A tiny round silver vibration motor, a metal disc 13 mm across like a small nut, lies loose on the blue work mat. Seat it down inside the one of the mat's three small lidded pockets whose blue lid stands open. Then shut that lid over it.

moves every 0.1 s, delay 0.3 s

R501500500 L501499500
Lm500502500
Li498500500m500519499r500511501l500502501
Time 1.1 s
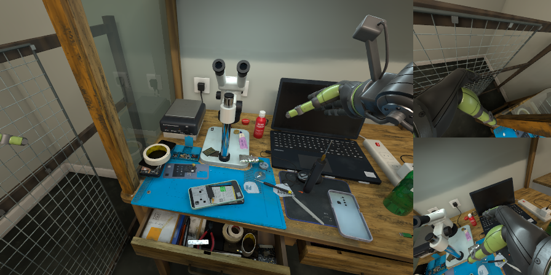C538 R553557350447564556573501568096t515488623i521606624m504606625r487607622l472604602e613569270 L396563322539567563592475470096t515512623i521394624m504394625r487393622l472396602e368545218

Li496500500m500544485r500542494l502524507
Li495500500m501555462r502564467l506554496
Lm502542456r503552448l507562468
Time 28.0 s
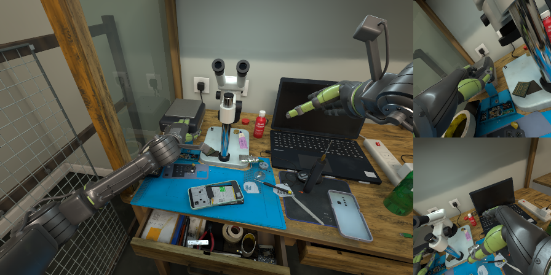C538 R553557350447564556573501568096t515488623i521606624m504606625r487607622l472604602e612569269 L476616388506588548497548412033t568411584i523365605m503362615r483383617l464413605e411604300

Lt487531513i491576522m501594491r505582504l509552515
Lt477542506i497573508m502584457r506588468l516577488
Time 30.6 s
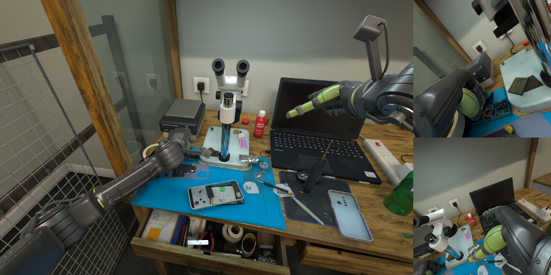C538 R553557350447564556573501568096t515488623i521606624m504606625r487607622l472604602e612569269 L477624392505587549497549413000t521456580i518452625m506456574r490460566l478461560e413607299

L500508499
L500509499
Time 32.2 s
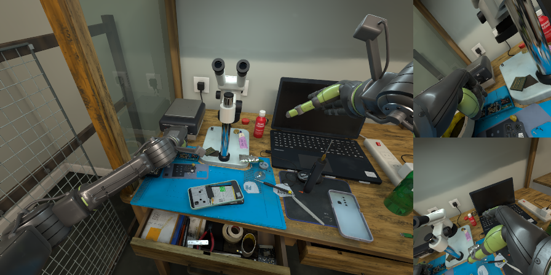C538 R553557350447564556573501568096t515488623i521606624m504606625r487607622l472604602e612569269 L475616385509589546491546412000t521456580i517454624m506456574r490460566l478461560e407603299

L501485470
L500490481
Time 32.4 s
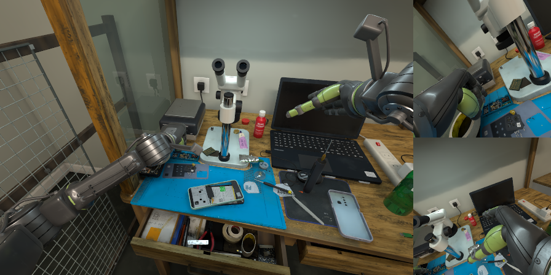C538 R553557350447564556573501568096t515488623i521606624m504606625r487607622l472604602e612569269 L475610378511589544488545411000t521456580i517452624m506456574r490460566l478461560e403600298

L500496491
L500499497500501500500
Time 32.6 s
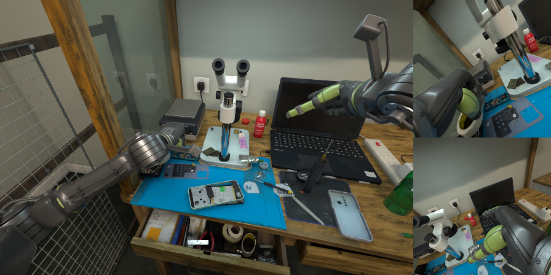C538 R553557350447564556573501568096t515488623i521606624m504606625r487607622l472604602e612569269 L475605370511590543487544411000t521456580i517452624m506456574r490460566l478461560e401599297

hold
hold
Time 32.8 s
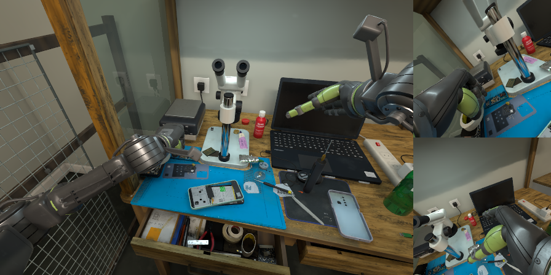C538 R553557350447564556573501568096t515488623i521606624m504606625r487607622l472604602e612569269 L475603366511590543487544411000t521456580i517452624m506456574r490460566l478461560e400599297

hold
hold
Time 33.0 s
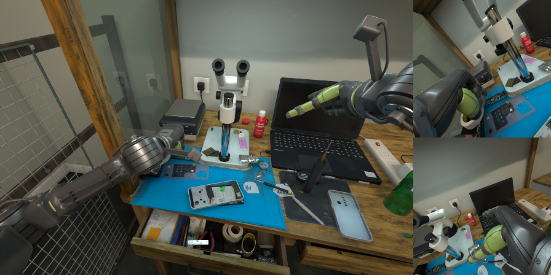C538 R553557350447564556573501568096t515488623i521606624m504606625r487607622l472604602e612569269 L476603365511590543487544411000t521456580i517452624m506456574r490460566l478461560e400599297

L500498500
L501498500
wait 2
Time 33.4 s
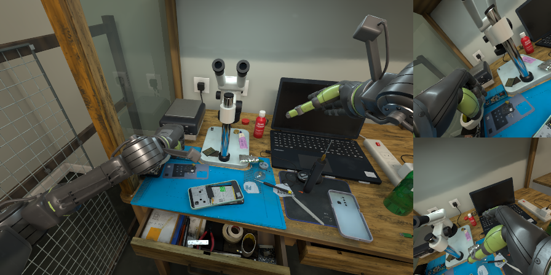C538 R553557350447564556573501568096t515488623i521606624m504606625r487607622l472604602e612569269 L476603365512590543487544411000t521456580i517452624m506456574r490460566l478461560e399599297

hold
Lt500500501i500499501
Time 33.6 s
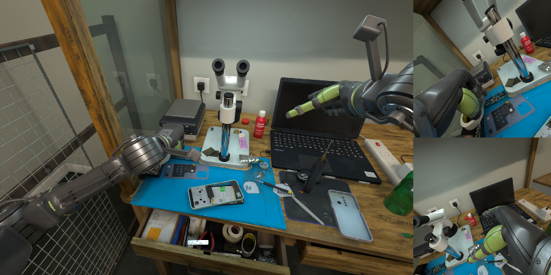C538 R553557350447564556573501568096t515488623i521606624m504606625r487607622l472604602e612569269 L476603365512590543487544411000t521456580i517452624m506456574r490460566l478461560e400599297

Lt500501513i499487504m500500508r500500503
Lt497514535i500467504m499491529r500503518l501502510
Lt495541542i501452500m498464546r498481546l500494534
Lt495553529i504456497m498440541r497448552l496464547
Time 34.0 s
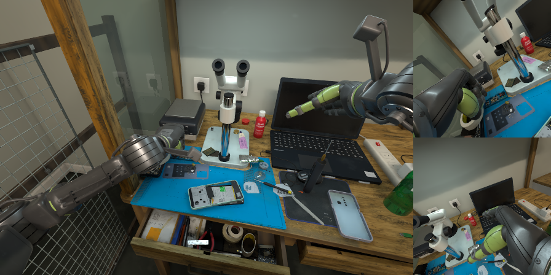C538 R553557350447564556573501568096t515488623i521606624m504606625r487607622l472604602e612569269 L476603365512590543487544411000t521456580i517451625m506456574r490460566l478461560e400599297

Lt497540510i502473495m499447521r498433534l492436532
Lt499521499i503489498m500472504l496446511
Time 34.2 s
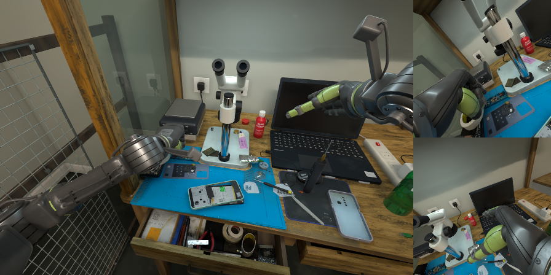C538 R553557350447564556573501568096t515488623i521606624m504606625r487607622l472604602e612569269 L476603365512590543487544411000t520457595i516438628m506456585r490462572l478462562e400599297

Lt500508498m500490499l498470496
Lm500496500r500493499l500488495
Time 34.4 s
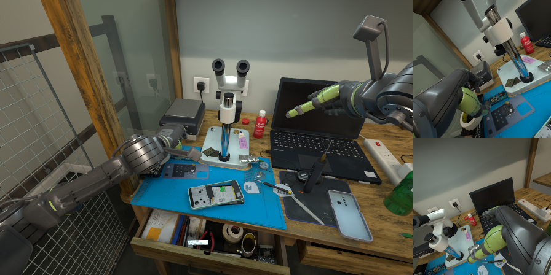C538 R553557350447564556573501568096t515488623i521606624m504606625r487607622l472604602e612569269 L476603365512590543487544411060t516490625i518405627m504425621r488444612l477456594e400599297

hold
hold
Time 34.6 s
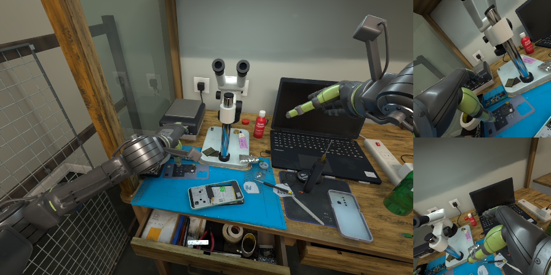C538 R553557350447564556573501568096t515488623i521606624m504606625r487607622l472604602e612569269 L476603365512590543487544411096t515508624i520395624m504398625r488400623l472408608e400599297

Li500498499
hold
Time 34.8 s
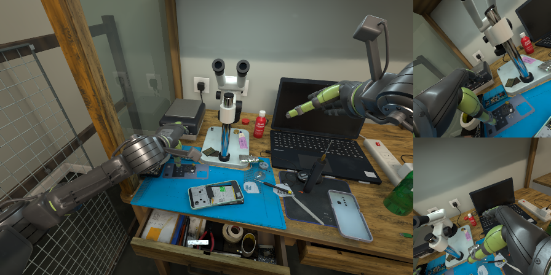C538 R553557350447564556573501568096t515488623i521606624m504606625r487607622l472604602e612569269 L476603365512590543487544411096t515511623i521396625m504395625r488395622l473400604e400599297

hold
hold
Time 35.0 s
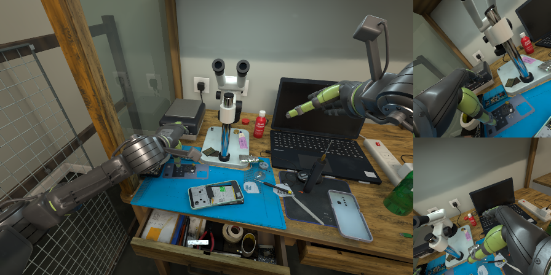C538 R553557350447564556573501568096t515488623i521606624m504606625r487607622l472604602e612569269 L476603365512590543487544411096t515512623i521396625m504394625r488393622l472396603e400599297

hold
hold
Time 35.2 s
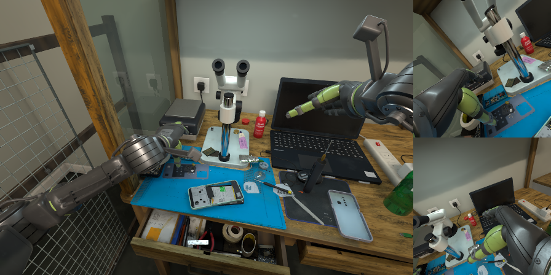C538 R553557350447564556573501568096t515488623i521606624m504606625r487607622l472604602e612569269 L476603365512590543487544411096t515512623i521398625m504394625r488393622l472396602e400599297

hold
hold
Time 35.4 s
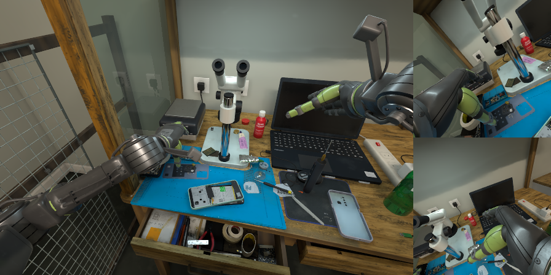C538 R553557350447564556573501568096t515488623i521606624m504606625r487607622l472604602e612569269 L476603365512590543487544411096t515512623i521398625m504394625r488393622l472396602e400599297

hold
hold
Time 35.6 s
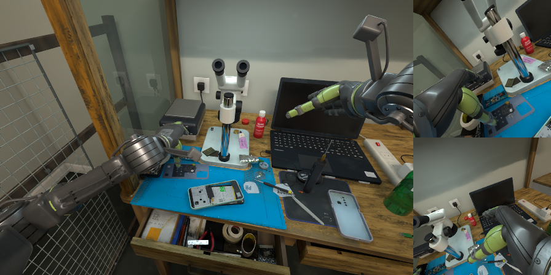C538 R553557350447564556573501568096t515488623i521606624m504606625r487607622l472604602e612569269 L476603365512590543487544411096t515512623i521398625m504394625r488393622l472396602e400599297

hold
hold
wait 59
done
